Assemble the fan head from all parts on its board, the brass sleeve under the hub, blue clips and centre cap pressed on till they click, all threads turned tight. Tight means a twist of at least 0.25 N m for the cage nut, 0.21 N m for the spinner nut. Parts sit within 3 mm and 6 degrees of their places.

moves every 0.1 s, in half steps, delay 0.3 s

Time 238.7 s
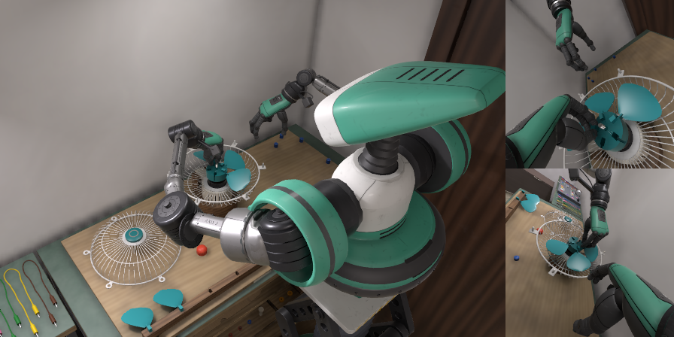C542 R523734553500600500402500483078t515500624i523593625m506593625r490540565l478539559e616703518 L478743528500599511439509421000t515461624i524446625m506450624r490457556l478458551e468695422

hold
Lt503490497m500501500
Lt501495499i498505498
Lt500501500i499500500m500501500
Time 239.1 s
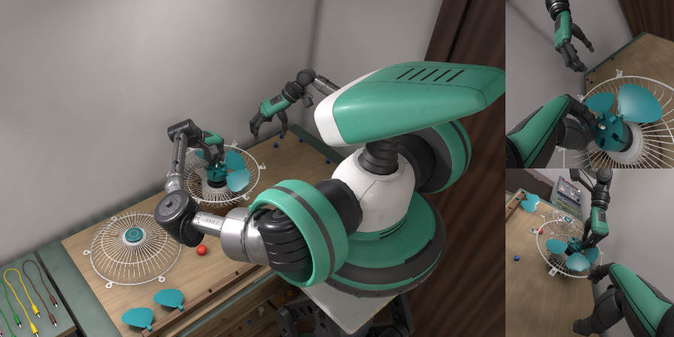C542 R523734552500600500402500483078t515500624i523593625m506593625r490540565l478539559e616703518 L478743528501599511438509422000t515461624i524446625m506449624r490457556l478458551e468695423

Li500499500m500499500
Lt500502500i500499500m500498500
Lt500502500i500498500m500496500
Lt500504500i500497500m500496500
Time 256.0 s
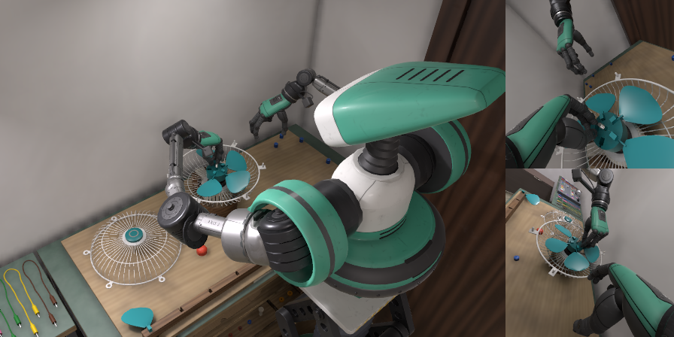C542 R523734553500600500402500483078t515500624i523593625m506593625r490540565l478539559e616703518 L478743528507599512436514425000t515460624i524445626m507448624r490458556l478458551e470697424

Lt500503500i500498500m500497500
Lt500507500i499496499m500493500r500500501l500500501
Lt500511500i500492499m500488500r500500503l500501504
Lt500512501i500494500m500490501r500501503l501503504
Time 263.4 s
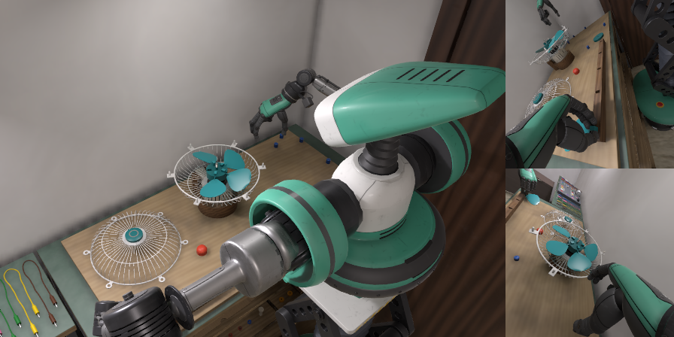C542 R523734552500600500402500483078t515500624i523593625m506593625r490540565l478539559e616703518 L444776403501600501462501407008t515465625i524441625m507442626r490460566l479460559e465664339

Li500505500
Lt501490498i499501499m499505499
L500490500t502483496i498503498m499508498r500500497l500500498
L500478500t503478493i498506497m499510497
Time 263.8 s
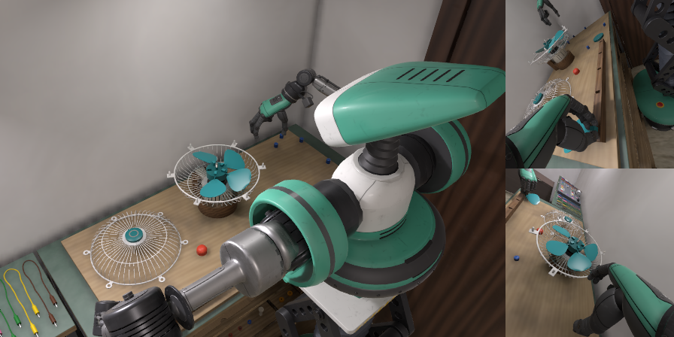C542 R523734552500600500402500483078t515500624i523593625m506593625r490540565l478539559e616703518 L444776403501600501462501407005t515465625i524446626m507443625r490460566l479460559e465664339

L501466507500498500500t502485495i498507497m500506498r500500497l501500497
L504462516500496500500t502489496m500504498r500500497
L511460540500492500500i498509496r500500497l501499498
L518458566501484501500t501490497r500500497l500500498
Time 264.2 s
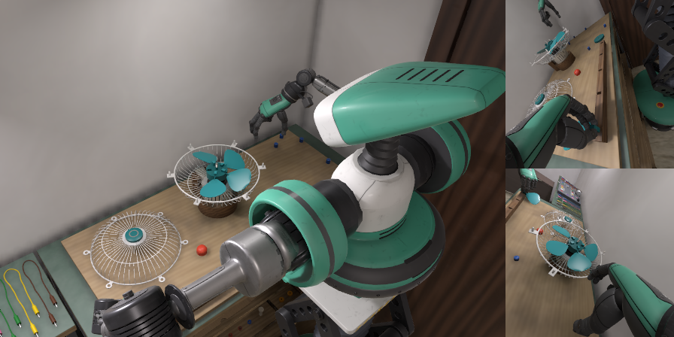C542 R523734552500600500402500483078t515500624i523593625m506593625r490540565l478539559e616703518 L444773403501600501462501407000t515459624i524444626m506447625r490460563l479460557e466663339

L521456586503478500500r500500497l500500498
L523456593503476500500
L524456595503476500500r500499497l500499498
L527454595503478500500
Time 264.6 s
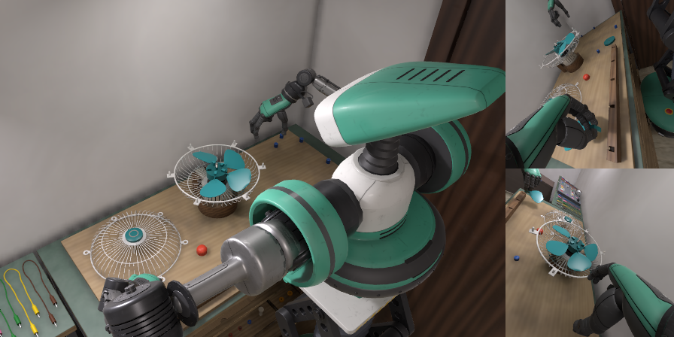C542 R523734552500600500402500483078t515500624i523593625m506593625r490540565l478539559e616703518 L447765413500600501471501404000t515460624i524444625m506447624r490460560l479460555e466659338

L527454595504478499500
L527454595504476499500t502489496r499499499l500499498
L525456593503476500500
L523456593503476500500
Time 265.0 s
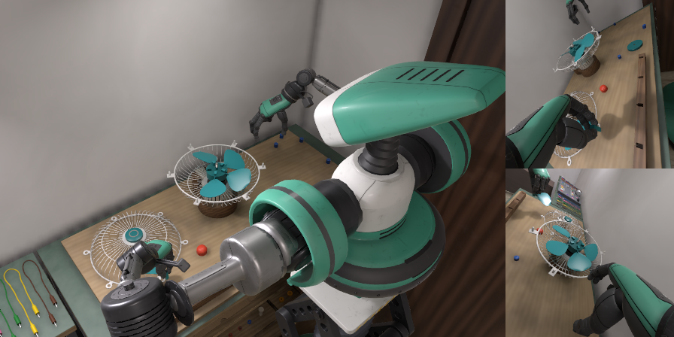C542 R523734553500600500402500483078t515500624i523593625m506593625r490540565l478539559e616703518 L452755433500600502487502401000t515460625i524445625m506447624r490459557l479459552e464660341

L523454593503474500500r500499499
L523454593501474501500
L524456595501476501500r500499499e491596574
L524458595504476501500
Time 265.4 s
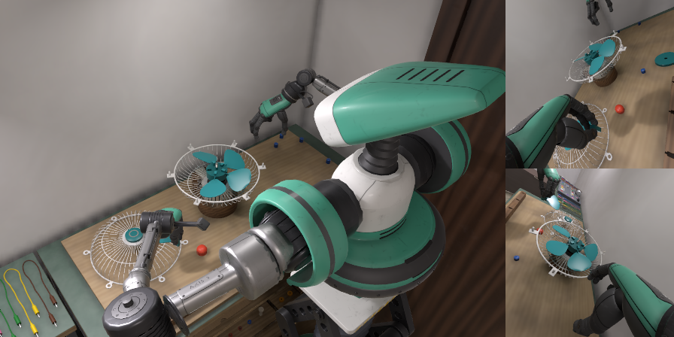C542 R523734552500600500402500483078t515500624i523593625m506593625r490540565l478539559e616703518 L458746453500600504504504400000t515460624i524444625m506447624r490458556l478458551e462674344

L524462598504476501500t502487495i497510496m500504498
L525470599501476501500t502486495m500505498
L527480600501476501500t502485494i497511495m500505497
L528490602503476503500
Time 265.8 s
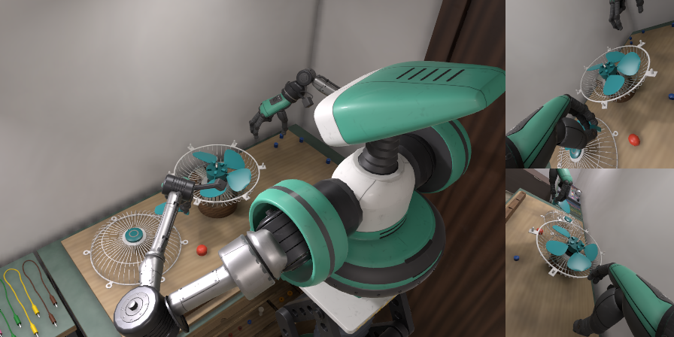C542 R523734553500600500402500483078t515500624i523593625m506593625r490540565l478539559e616703518 L463736473499600506523506403000t515460624i524444625m506447624r490457556l478458551e460694359

L530498603503478503500
L528500602503478503500
L527502600503478503500
L525502596503478503500e534500605
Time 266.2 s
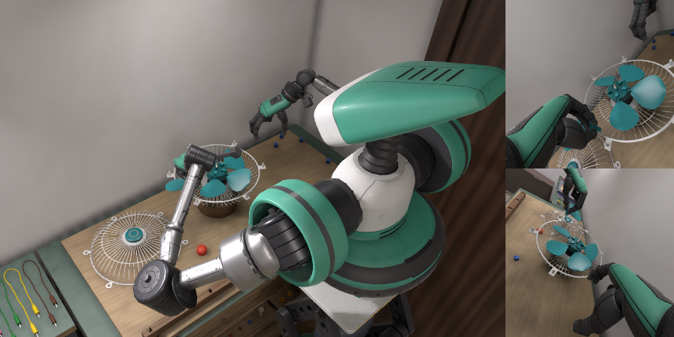C542 R523734553500600500402500483078t515500624i523593625m506593625r490540565l478539559e616703518 L468732495497600507540507409000t515460624i524444625m506447624r490457556l478458551e463707385

L521506578501482501500e530494581
L514510554501488501500
L507510527501494501500
L501506507t502489496i498510496m500503498
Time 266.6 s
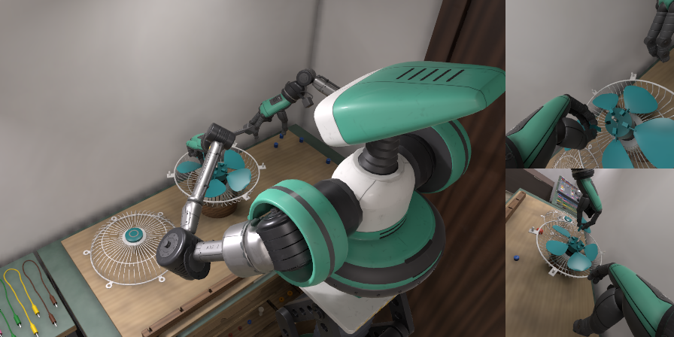C542 R523734553500600500402500483078t515500624i523593625m506593625r490540565l478539559e616703518 L474732516495600507554509416000t515460624i524444625m506447624r490457556l478458551e470710409

Lt502490497i498509497m500503499
hold
Lt502490497
L501502499504498504500
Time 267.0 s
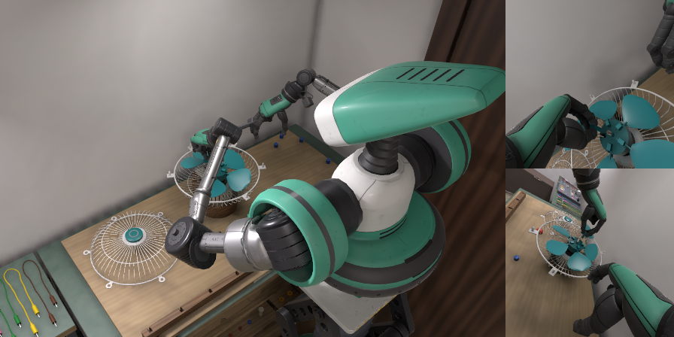C542 R523734553500600500402500483078t515500624i523593625m506593625r490540565l478539559e616703518 L475734522494600507557509419000t515460624i524445625m506447624r490457556l478458551e473709416

L504504496508498508500
L506506492514498514500
L507508490521496521500
L508512489524494524500
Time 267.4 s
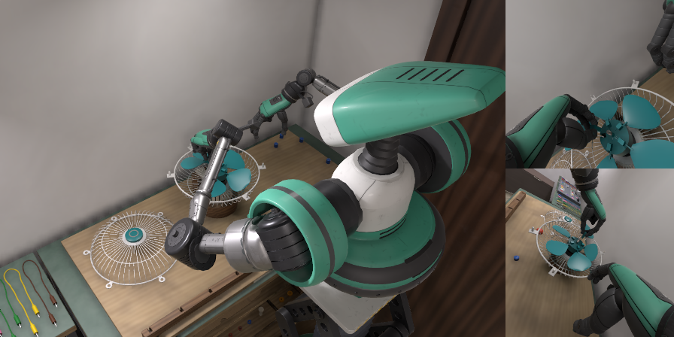C542 R523734553500600500402500483078t515500624i523593625m506593625r490540565l478539559e616703518 L475734522492599509558512419000t515461624i524445625m506447624r490457556l478458551e473710416

L510512487524494524500
L511512489523496525500
L510512490523496525500
L506514492520496520500
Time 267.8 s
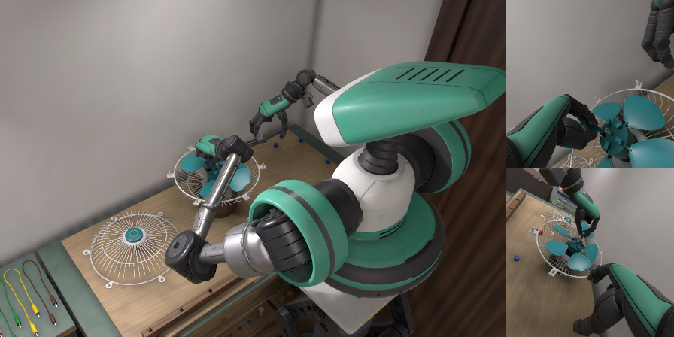C542 R523734552500600500402500483078t515500624i523593625m506593625r490540565l478539559e616703518 L476736520477594524557533425000t515461624i524445625m506447624r490457556l478458551e474714410

L504516493513498513500e504508487
L503514497507498507500e500502494
L501510499
L501506499
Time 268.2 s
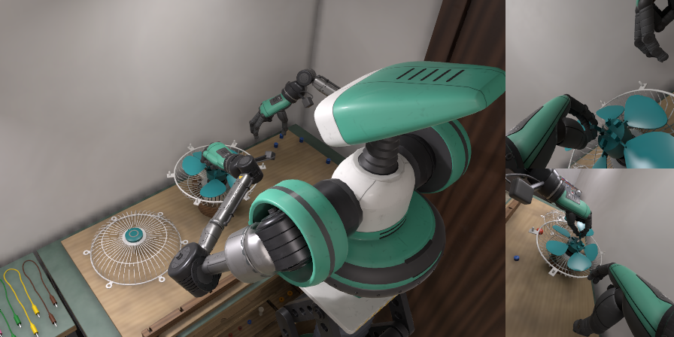C542 R523734553500600500402500483078t515500624i523593625m506593625r490540565l478539559e616703518 L477738518461585536552553433000t515461624i524445625m506447624r490457556l478458551e476718404

L503504497
L504502496
L504502496499500499500
L500500500492500492500
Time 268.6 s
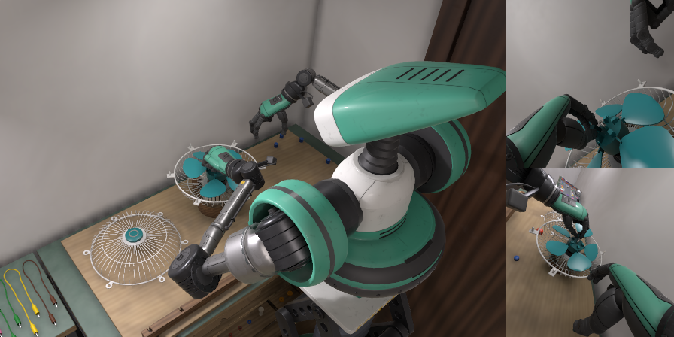C542 R523734553500600500402500483078t515500624i523593625m506593625r490540565l478539559e616703518 L477740518459583538552555434000t515461624i524445625m506447624r490457556l478458551e476719404

L496500504484498484500
L492498508479498479500
L490498510477498475500
L490498510477500475500
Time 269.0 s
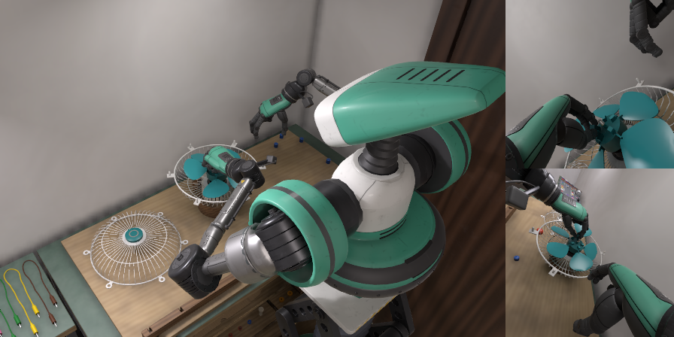C542 R523734552500600500402500483078t515500624i523593625m506593625r490540565l478539559e616703518 L478741518463586535554550433000t515461624i524444625m506447624r490457556l478458551e476719404

L492500508476500476500
L492500508477502477500
L492502508480502480500
L493504507486502486500i497510496m500502499
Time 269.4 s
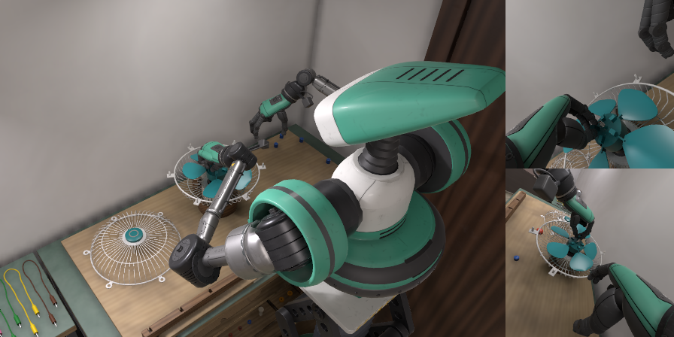C542 R523734553500600500402500483078t515500624i523593625m506593625r490540565l478539559e616703518 L476741519479596519561528426000t515461624i524444625m506448624r490457556l478458551e476716409

L496506504492502492500
L497504503
hold
hold
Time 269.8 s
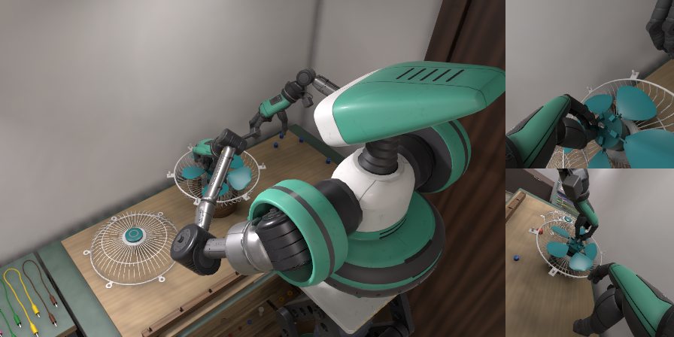C542 R523734553500600500402500483078t515500624i523593625m506593625r490540565l478539559e616703518 L476742520492599507563510423000t515461624i524444625m506448624r490457556l478458551e477713415

L500502500500504500500
L499504501500508500500
L499504501500508500500
L499502501500506500500
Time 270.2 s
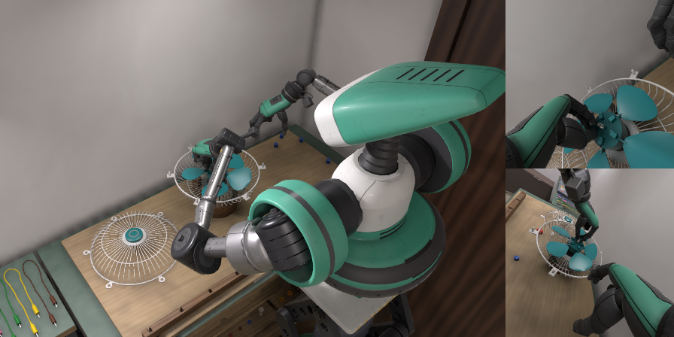C542 R523734553500600500402500483078t515500624i523593625m506593625r490540565l478539559e616703518 L476742520493600506562509422000t515461624i523444625m506448624r490457556l478458551e477713415

L500500500500504500500
hold
hold
hold
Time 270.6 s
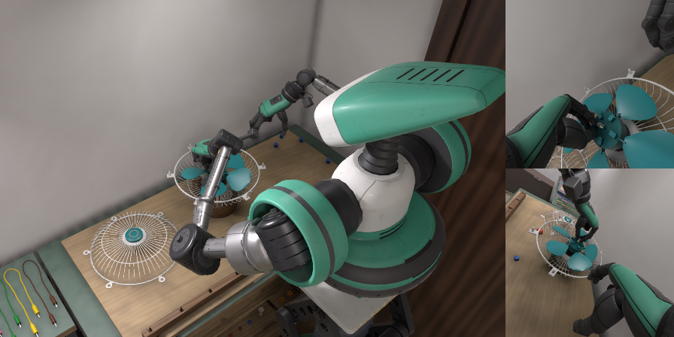C542 R523734552500600500402500483078t515500624i523593625m506593625r490540565l478539559e616703518 L475743521493600506558509419000t515461624i523444625m506448624r490457556l478458551e476713415

Lt501495498i499505498m500501499
Lt500499500i500501500m500501500
Lt500501500i500499500m500499500
Lt500502500i500498500m500498500
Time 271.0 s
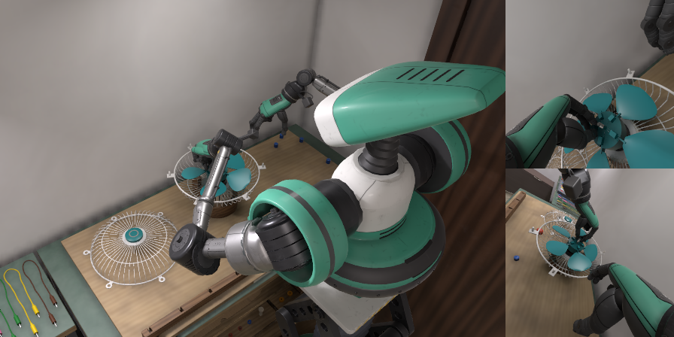C542 R523734553500600500402500483078t515500624i523593625m506593625r490540565l478539559e616703518 L475743521493600506558509419000t515461624i523444625m506448624r490457556l478458551e476713414

Lt500503500i500498500m500497500
Lt500504500i500498500m500496500
Lt500507500i500496499m500493500r500501504l500501503
Lt500507500i500497500m500493501r500501503
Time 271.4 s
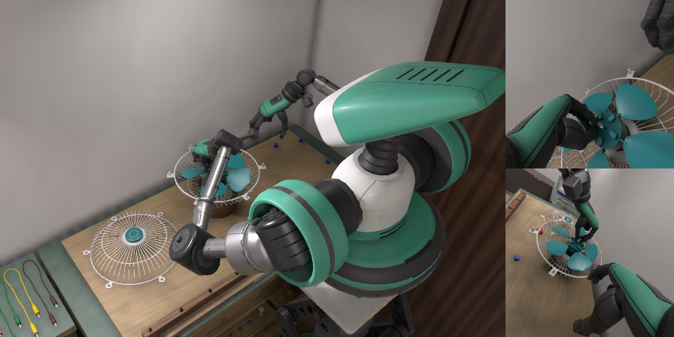C542 R523734553500600500402500483078t515500624i523593625m506593625r490540565l478539559e616703518 L475743521493600506558509419003t515462624i524442626m506446624r490457556l478458551e476713414

Lt500506500i500499500m500496501r500502507l501502506
Lt500505500r500501504l500501503
hold
Lt500502501r500500502l500500502
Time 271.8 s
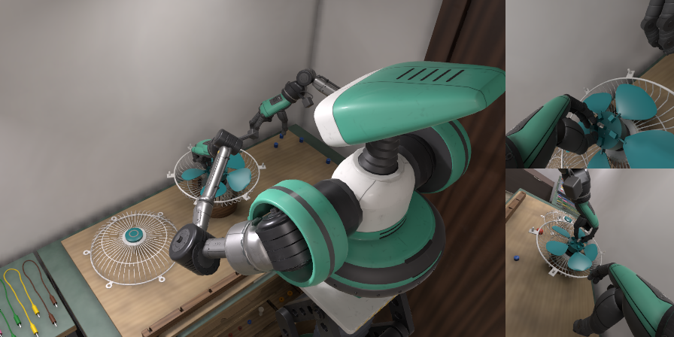C542 R523734553500600500402500483078t515500624i523593625m506593625r490540565l478539559e616703518 L475743521493600506558509419014t515467624i524438625m506439625r490458559l478459553e476713414

L500498500r500500502
Lr500500502
L500498500t501500500r500500502l501500502
Lt501499500
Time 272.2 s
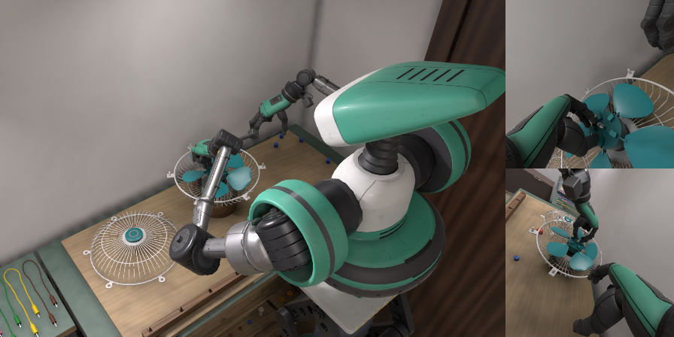C542 R523734553500600500402500483078t515500624i523593625m506593625r490540565l478539559e616703518 L475743521493600506558509419016t515470624i524439626m506439625r490459563l478460557e476713415

Lr500500502
L500498500t500499500
L500492500t500498500
L500484500
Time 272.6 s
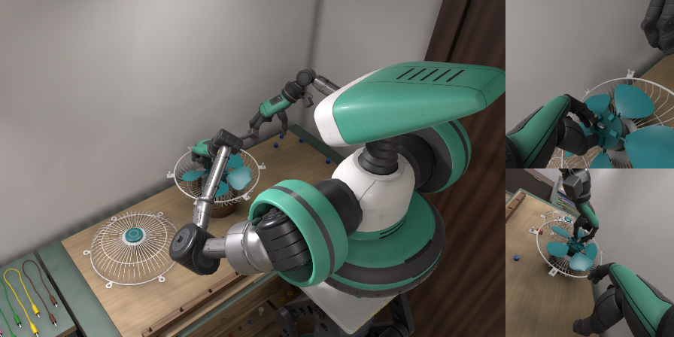C542 R523734553500600500402500483078t515500624i523593625m506593625r490540565l478539559e616703518 L475743521493600506558509419015t515469624i524439626m506439625r490459565l479461559e476713415

L500478500
L500478500e490488504
L501482499
hold
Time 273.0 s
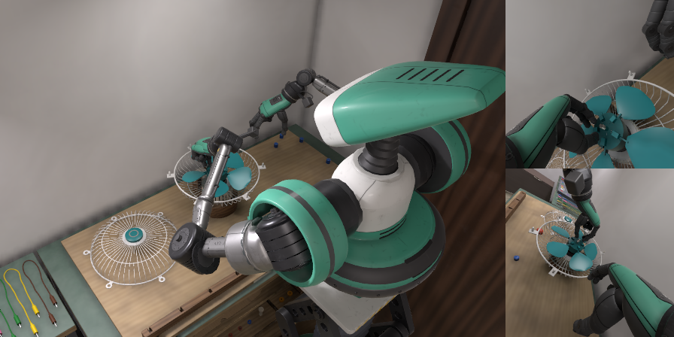C542 R523734553500600500402500483078t515500624i523593625m506593625r490540565l478539559e616703518 L475741521493600506558509419014t516468624i524439626m506439625r490459566l479460559e476713415

hold
hold
R506500477500504500500
R511500452500508500500
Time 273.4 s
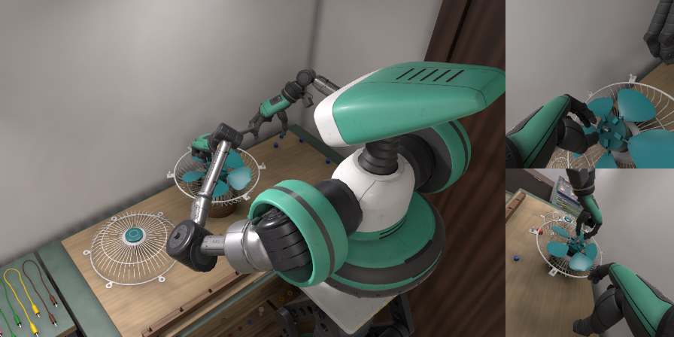C542 R523734553500600500402500483078t515500624i523593625m506593625r490540565l478539559e616703518 L475738521493600506558509419013t516467624i524439626m506439625r490459566l479460559e474711415

R516500425500512500500 L500498500
R520500407500516500500
R521500397500516500500
R521504394499516499500
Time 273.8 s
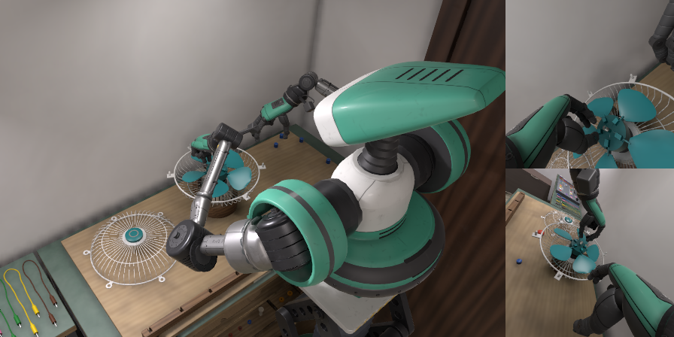C542 R524734546500600500401500487078t515500624i523593625m506593625r490540565l478539559e619704517 L475738521493600506558509419013t516467624i524439626m506439625r490459566l479460559e474711415

R521516397499518499500
R518534402499520499500
R516554414497520500500
R516570425499520501500
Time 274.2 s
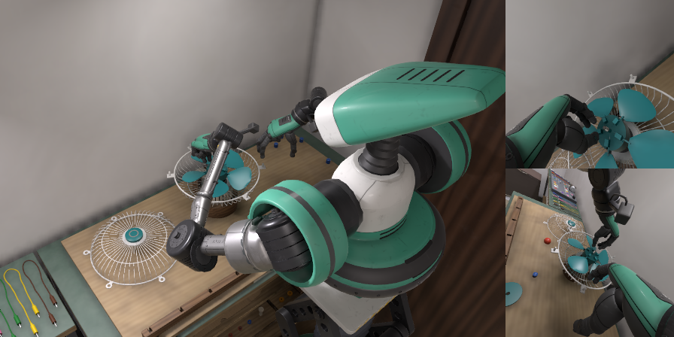C542 R529734524500600500400500499078t515500624i523593625m506593625r490540565l478539559e632705512 L475738521493600506558509419013t516467624i524439626m506439625r490459566l479460559e474711416

R513584436500518500500
R511590443500518500500
R510592448500518500500
R510592448500518500500
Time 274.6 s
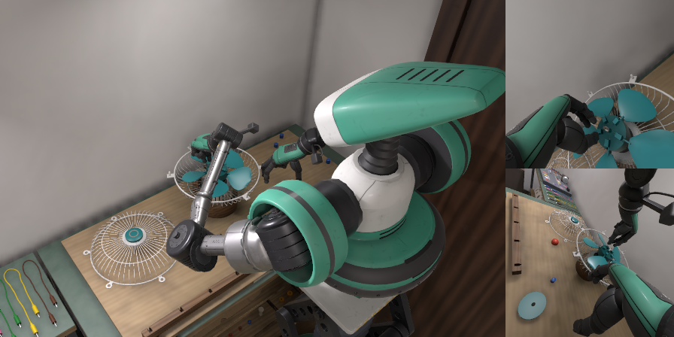C542 R532747507500600500401500514078t515500624i523593625m506593625r490540565l478539559e640709505 L475738521493600506558509419013t516467624i524439626m506439625r490459566l479460559e474711416

R510590451500516500500
R510584453501516499500
R508566463501512499500
R506546475500508500500
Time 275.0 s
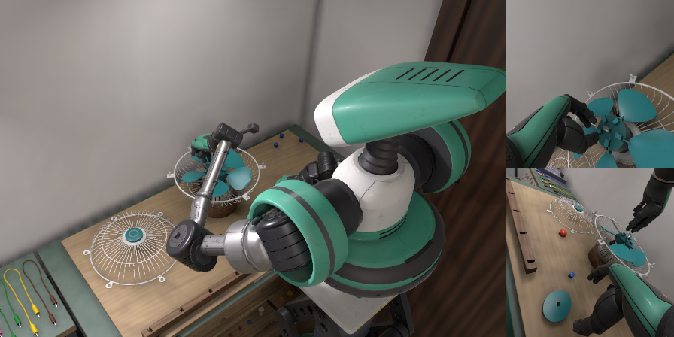C542 R535767495500600500404500527078t515500624i523593625m506593625r490540566l478539559e643716495 L475738521493600506558509419013t516467624i524439626m506439625r490459566l479460559e474711416

R503524489500504500500
R500506497500502500500 L500500500
R500500500
hold
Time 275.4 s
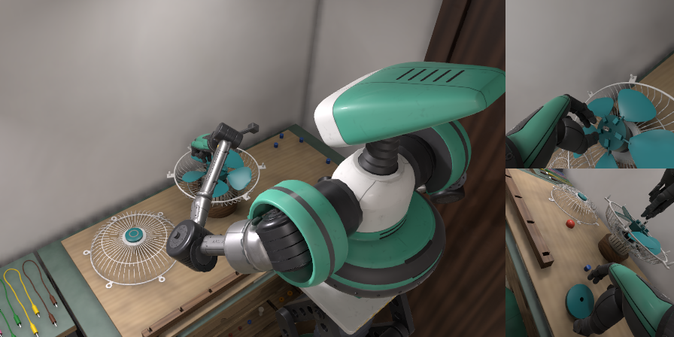C542 R536780488500600500406500534078t515500624i523593625m506593625r490540566l478539559e644722485 L475738521493600506558509419013t516467624i524439626m506439625r490459566l479460559e474711416

R500500500
R499504501
R500508503
R501510501
R501510501
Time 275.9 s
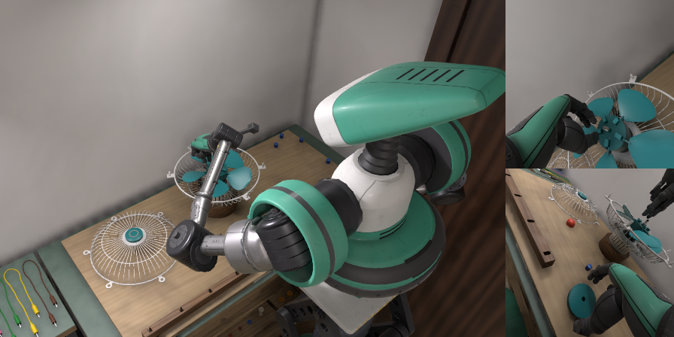C542 R536780488500600500406500535078t515500624i523593625m506593625r490540566l478539559e644723484 L475738521493600506558509419013t516467624i524439626m506439625r490459566l479460559e474711416

R500510500
R500512500
R500512500
R500512500
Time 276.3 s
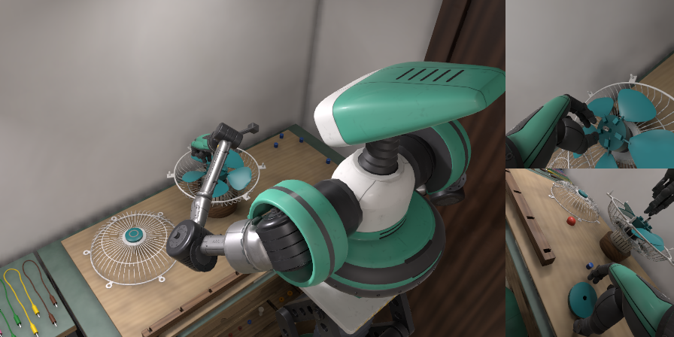C542 R536782488500600500406500535078t515500624i523593625m506593625r490540566l478539559e643723484 L475738521493600506558509419013t516467624i524439626m506439625r490459566l479460559e474711416

R500510500
R500500500
hold
hold
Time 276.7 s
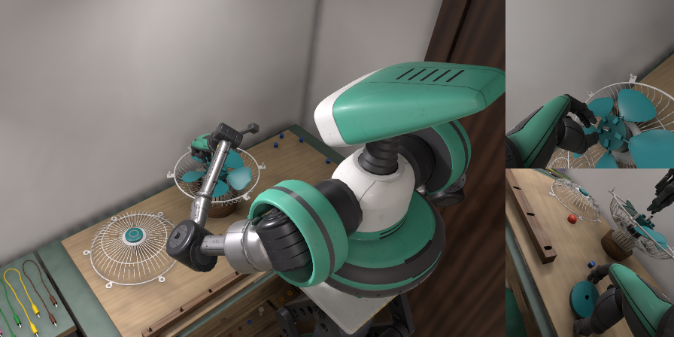C542 R536785488500600500406500535078t515500624i523593625m506593625r490540566l478539559e643723483 L475738521493600506558509419013t516467624i524439626m506439625r490459566l479460559e474711416

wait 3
R501498499t500502500i500498500m500498500
R503496497t500506500i500494500m500495500
hold
Rt500506500i500494500m500495500
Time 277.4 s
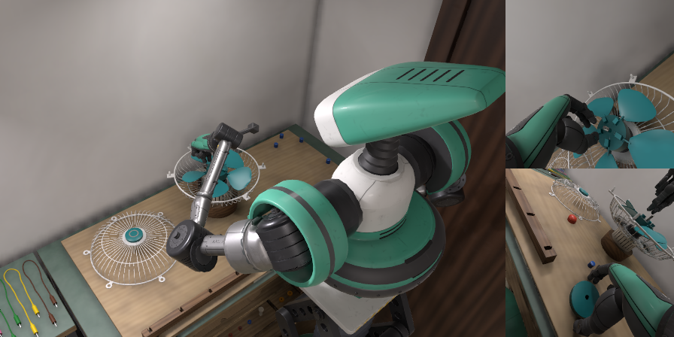C542 R536785488500600500406500535078t515500624i523593625m506593625r490540566l478539559e643723483 L475738521493600506558509419013t516467624i524439626m506439625r490459566l479460559e474711416

Rt500505500i500494500m500495500
Rt500505500i500494500m500495500
Rt500500501i501500500m500495500
Rt500504500i500498500m500499500
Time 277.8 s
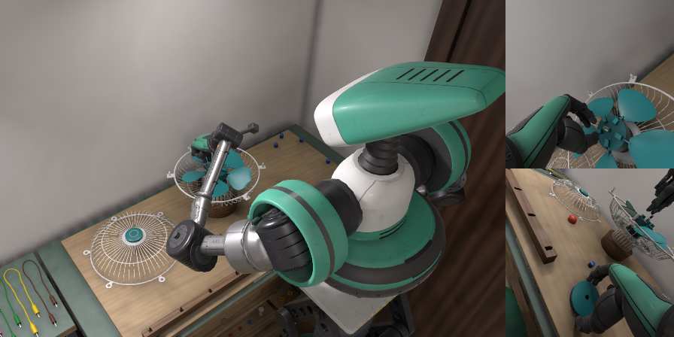C542 R536784488500600500406500535066t515506624i523586625m506587625r490540566l478539559e643723483 L475738521493600506558509419013t516467624i524439626m506439625r490459566l479460559e474711416

Rt501513500i500495500m500496500r500500499l501500499
Rt501521498i499491500m500493499r500500497l501501497
Rt501522498i499489500m500491499
Rt501522498i499488499m500489498r500500497
R500496500i499487499r500500497l500500498 L497498497
R500480500l500500498 L486490486500508500500
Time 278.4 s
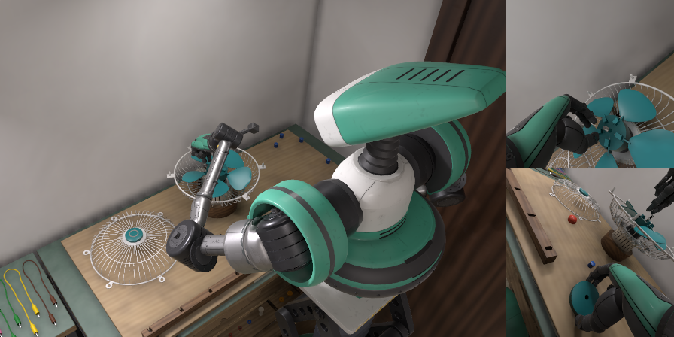C542 R536784488500600500406500535062t515508624i524585625m506585625r490540564l479539558e643723483 L475738521493600506558509419013t516467624i524439626m506439625r490459566l479460559e474711416

R497460503500502500500r500500497l500500498 L472480469499516499500
R492436506r500500497l500501498 L452474449497524497500
R484416507500504500500 L435476432496530496500
R483406508500504500500r500501498l500501498 L426482424496534496500
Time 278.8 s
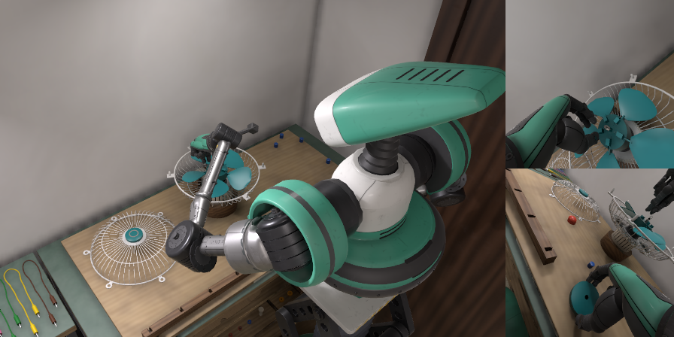C542 R536782488500600500406500535061t515509624i524584625m506584625r490540561l479540555e644723483 L474737520493600506556509418013t516467624i524439626m506439625r490459566l479460559e473711414

R483402508500504500500 L424488424496536496500
R484402510501504499500 L424494424494536497500
R483404511501506499500r499501499l500501498 L425498422494534497500
R473408516499506499500 L426500424494532497500
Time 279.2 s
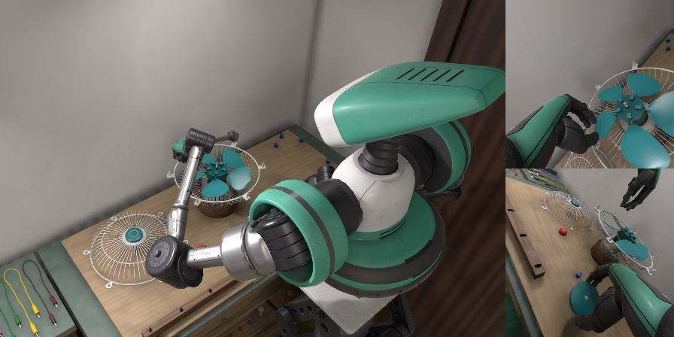C542 R534766490500600500407500537061t515509625i524584625m506584625r490540558l478541553e642722487 L462732507496600505538506408013t516467624i524439626m506439625r490459566l479460559e464707399

R462414521499504499500 L431500431496530496500
R446430534500504500500r500501499 L445498445497526497500
R432448542500506500500 L463500463496518499500
R422470549500506500500 L482502482497510500500
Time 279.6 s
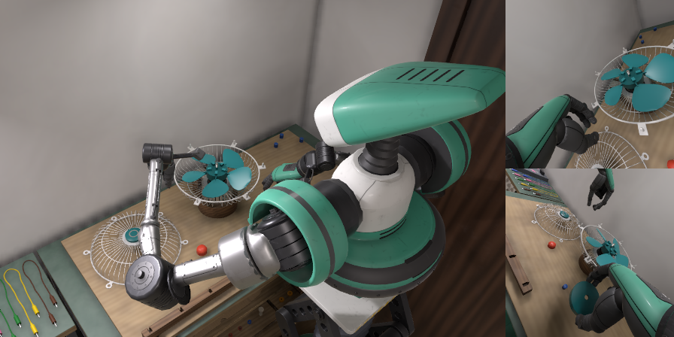C542 R529745492500600500409500541061t515509625i524584625m506584625r490542557l478542551e632724491 L446732490498600502513502401013t516467624i524439626m506439625r490459566l479460559e459701383

R418486551500506500500
R417496552 L500500500500500500500
R417498552501504501500 L503498500
R417500552501506501500
